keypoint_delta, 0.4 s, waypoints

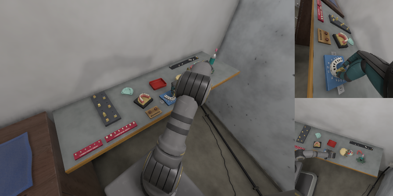R 164 558 548, -2 100 0, -97 -2 25, 4, tips 13 27 104, 13 49 106, 6 38 52. Base. Head -39 48. Camera 608, 0 74 67, 100 0 0

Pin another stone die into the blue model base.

R500506500496501502505501500t501509497i501492497m500500500 B500500500
